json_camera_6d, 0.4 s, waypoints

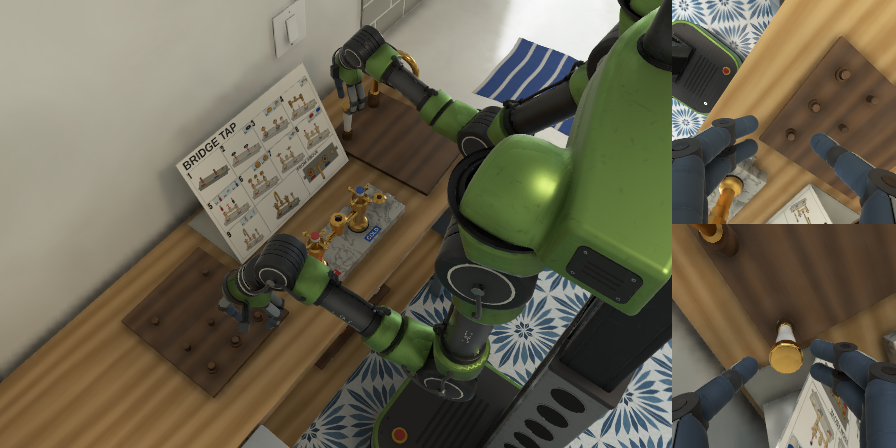R 30 -321 1566, 0 56 83, 49 72 -49, 45, tips 0 -31 145, 12 31 146, -12 30 147. L -162 185 1192, 0 56 83, -100 -7 5, 46, tips 0 32 145, 12 -31 147, -12 -30 146. Base. Camera 1262, 0 -56 -83
{"right": {"position": [0.030, -0.321, 1.566], "rotation": [0.871, -0.409, 0.273, 0.492, 0.720, -0.490], "gripper": 0.045, "thumb": [0.000, -0.031, 0.145], "index": [0.012, 0.031, 0.146], "middle": [-0.012, 0.030, 0.147]}, "left": {"position": [-0.162, 0.185, 1.192], "rotation": [-0.090, 0.823, -0.561, -0.996, -0.074, 0.052], "gripper": 0.046, "thumb": [0.000, 0.032, 0.145], "index": [0.012, -0.031, 0.147], "middle": [-0.012, -0.030, 0.146]}, "base": [0.000, 0.000, 0.000]}

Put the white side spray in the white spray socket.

{"right": {"position": [0.030, -0.314, 1.577], "rotation": [0.871, -0.409, 0.273, 0.492, 0.720, -0.490], "gripper": 0.045, "thumb": [0.000, -0.031, 0.145], "index": [0.012, 0.031, 0.146], "middle": [-0.012, 0.030, 0.146]}, "left": {"position": [-0.162, 0.185, 1.192], "rotation": [-0.090, 0.823, -0.561, -0.996, -0.074, 0.052], "gripper": 0.046, "thumb": [0.000, 0.032, 0.145], "index": [0.012, -0.031, 0.147], "middle": [-0.012, -0.031, 0.146]}, "base": [0.000, 0.000, 0.000]}
